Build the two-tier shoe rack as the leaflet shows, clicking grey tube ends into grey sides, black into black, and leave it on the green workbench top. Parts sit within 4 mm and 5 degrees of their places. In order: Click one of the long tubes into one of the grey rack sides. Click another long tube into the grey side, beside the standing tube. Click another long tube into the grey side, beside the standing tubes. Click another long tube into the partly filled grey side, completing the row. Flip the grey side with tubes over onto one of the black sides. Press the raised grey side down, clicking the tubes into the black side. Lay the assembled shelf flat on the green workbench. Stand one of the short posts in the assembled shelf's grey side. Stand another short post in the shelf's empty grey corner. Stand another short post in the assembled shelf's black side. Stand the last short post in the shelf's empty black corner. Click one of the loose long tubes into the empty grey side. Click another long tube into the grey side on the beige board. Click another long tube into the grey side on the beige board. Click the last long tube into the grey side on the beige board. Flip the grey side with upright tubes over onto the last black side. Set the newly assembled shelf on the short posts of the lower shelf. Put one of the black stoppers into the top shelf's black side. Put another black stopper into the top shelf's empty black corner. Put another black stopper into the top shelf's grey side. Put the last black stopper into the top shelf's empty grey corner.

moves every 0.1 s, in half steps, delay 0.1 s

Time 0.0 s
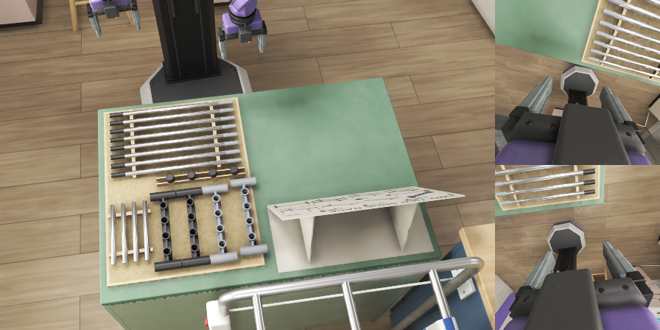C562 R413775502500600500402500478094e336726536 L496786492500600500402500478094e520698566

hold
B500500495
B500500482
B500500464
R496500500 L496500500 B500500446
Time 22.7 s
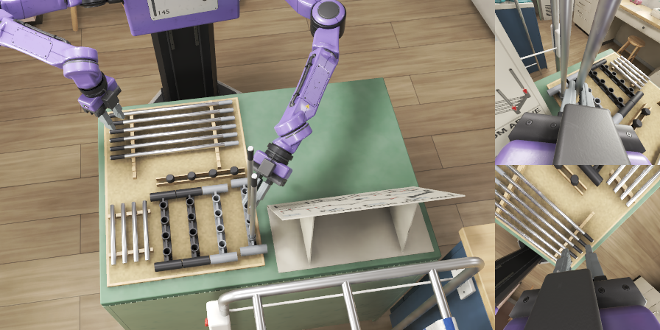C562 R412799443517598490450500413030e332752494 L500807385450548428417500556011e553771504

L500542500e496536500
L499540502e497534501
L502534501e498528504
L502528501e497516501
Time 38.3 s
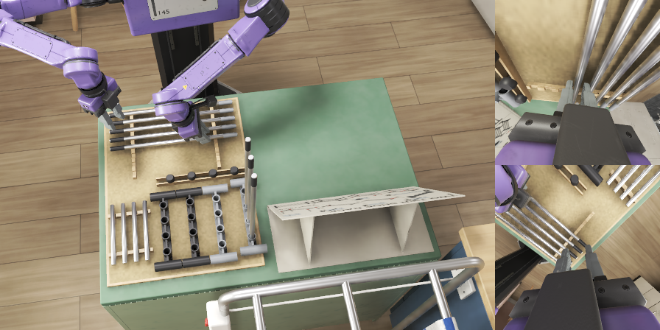C562 R412799443517598490450500413030e332752494 L470835453536593509486495599019e511749493

L499510502500500500481
L500502500
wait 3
L500490500e508498502
L503478499e510492503
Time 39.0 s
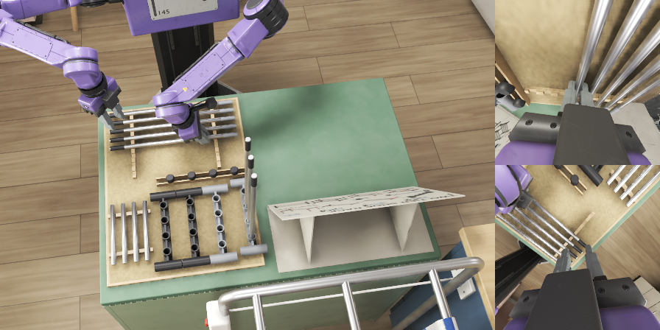C562 R412799443517598490450500413030e332752494 L469836453536593509486495599011e511750493

L504458495498500504500e517480506
L510442489499500506500e524470510
L525436468498496519500e550474511
L542438445496492531500e577488511
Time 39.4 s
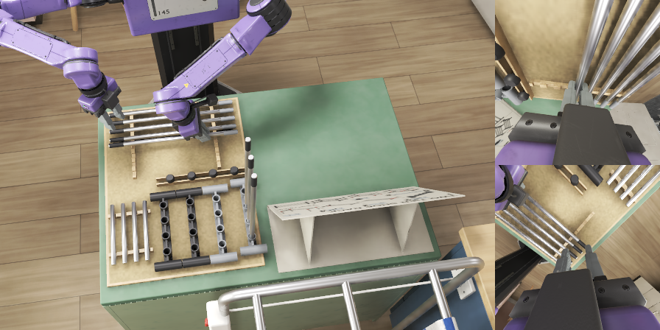C562 R412799443517598490450500413030e332751494 L470829452534594509486496599011e515746494

L563448415492486547500e607510514
L571452399488484561500
L569454394484482570500
L561450398478480572500
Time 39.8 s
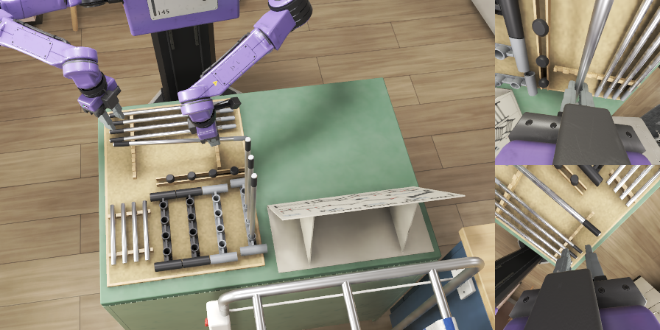C562 R412799443517598490450500413030e332751494 L480820438506600506480496598011e534749497

L546450409476478573500
L538450418473478574500e591552537
L530452428471480573500e585560541
L530454434470480572500
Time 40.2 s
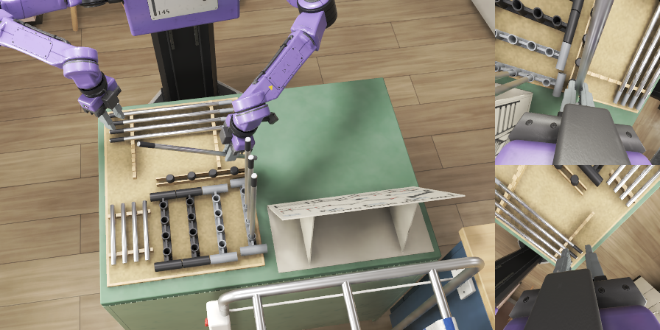C562 R412799443517598490450500413030e332752494 L489811422464593490469499595011e549757503

L525460443468480571500
L522464451467480573500
L518470458468482571500
L518474462470484566500
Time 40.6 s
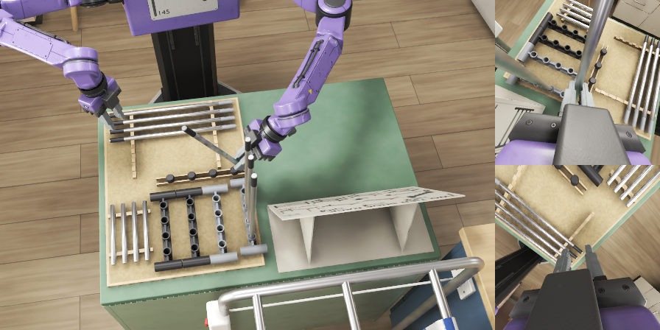C562 R412799443517598490450500413030e332752494 L493804413432566468458501591011e560768510

L514482471477486551500
L510488480483490536500
L503492490490494522500
hold
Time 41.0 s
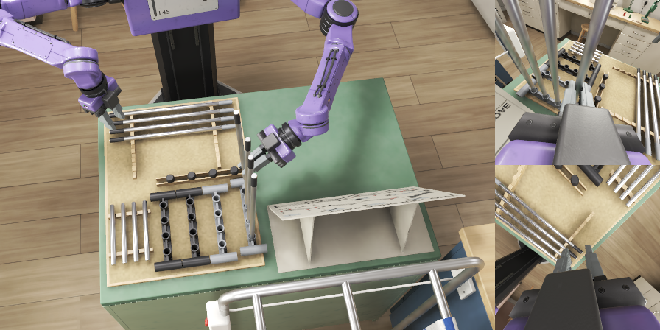C562 R412799443517598490450500413030e332752494 L497801408420540455451500587011e562778514

hold
hold
hold
hold
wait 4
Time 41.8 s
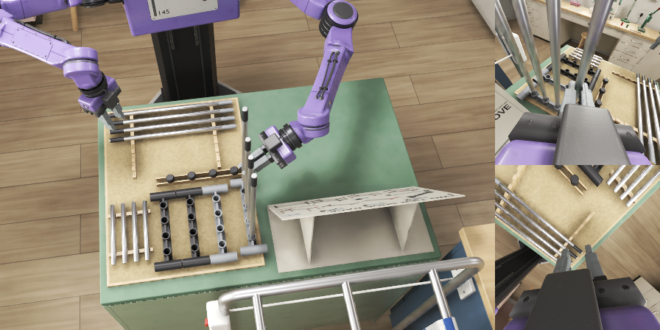C562 R412799443517598490450500413030e332752494 L496801407419537454451500587011e562779514

L497498501
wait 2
L500500500
hold
L502504501
L502520501e497516501
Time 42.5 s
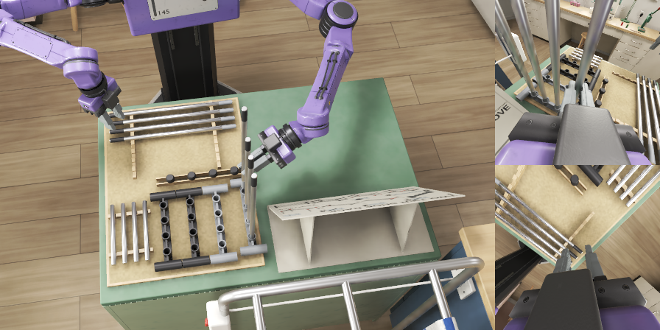C562 R412799443517598490450500413030e332752494 L496801407419537454451500587011e562778514

L504536502e496526500
L503548499
L503548499
L500546500
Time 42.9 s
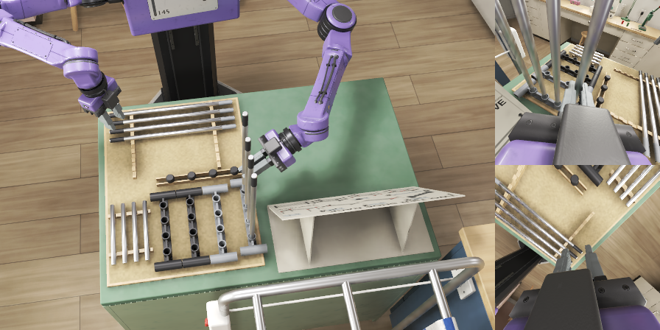C562 R412799443517598490450500413030e332751494 L497808407419537454451500587011e561783514

L500542500
L499540502
L500534500
L500528500
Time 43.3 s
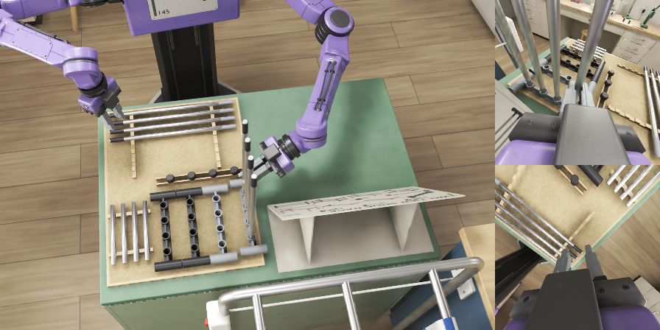C562 R412799444517598490450500413030e332751494 L496813407419536454451500587011e561786514

L500532500
L498532499
L498530499
L498516499
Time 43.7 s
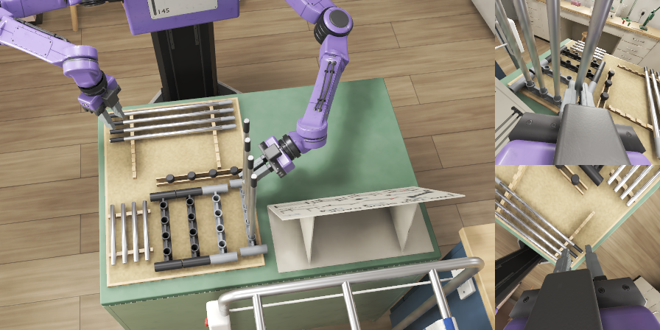C562 R412799444517598490450500413030e332751494 L497814408419535453450501587012e560787514

L498504499
L498502499
hold
hold
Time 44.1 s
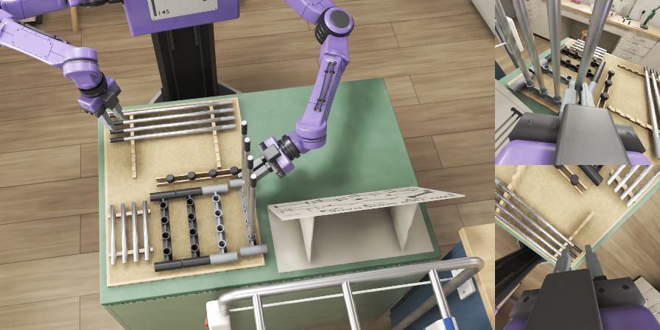C562 R412799443517598490450500413030e332752494 L496814407419536454451500587011e561786514

hold
hold
L502502501501500498512
hold
hold
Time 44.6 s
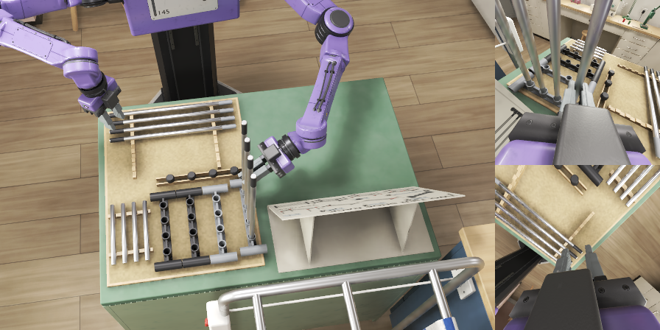C562 R412799443517598490450500413030e332751494 L496814408419537454451500587023e561785514

hold
R502500501499498502500 L502498501
R508502502497494507500 L512496508
R520502505493486514500 L528492516
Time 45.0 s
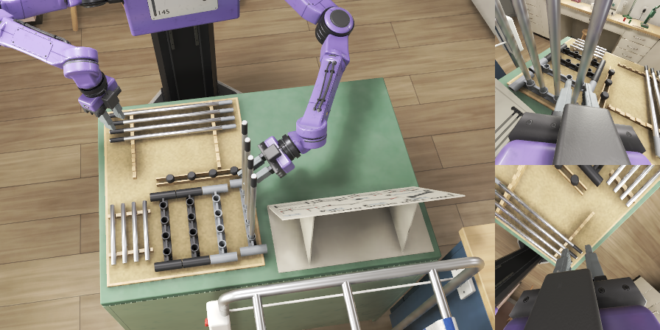C562 R413799443516598490451499413030e333751494 L497814408419537454451500587023e561785514

R537504511486476529500 L551484532501502498500
R553504515480464541500 L569472547503506495500
R565506516475456552500e594436435 L577446562506516487500e543464543
R574506513473452556500e615434433 L569420573509526478500
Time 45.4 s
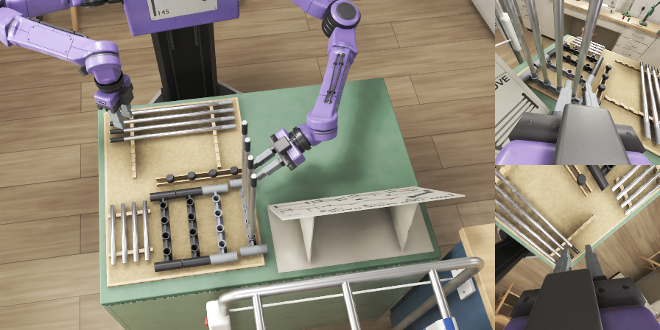C562 R420800445498598481470481407030e343743486 L507810415419540457453500588023e568782521

R577506511470450557500e628436438 L550390575509532467500
R577504506470448557500e639440447 L533370574509534458540
R578502504468448556500e644448459 L513356564509528453540
R580502499469448554500e645460471 L498348555506522452539
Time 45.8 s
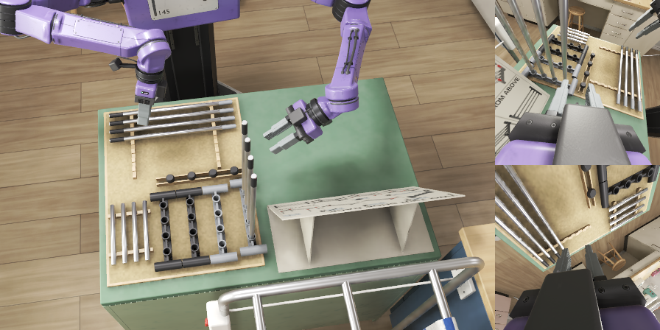C562 R434801447474588460509461409030e366732476 L514789427424559474470504595064e571768524

R584500492469446554500e645472481 L481346540504510451500
R586500484470446552500e639488488 L467346526499502451500
R589498477468446551500e631500492 L455350514499494453500
R593498469467444550500e620514496 L452362508497490456500
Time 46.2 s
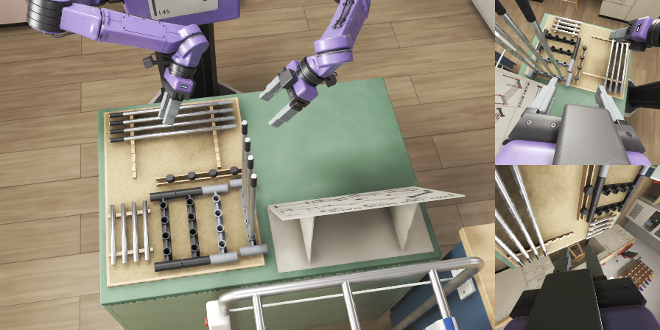C562 R449801445466568435550455426030e391729474 L510763433443578477475510596074e566750520

R595498460467444550500e608526497 L458390504499488466500
R600498451465444550500e591538495 L469422500499490475500
R602496441463444549500e578550491 L485458499
R608496433461444548500e562558488 L494482499
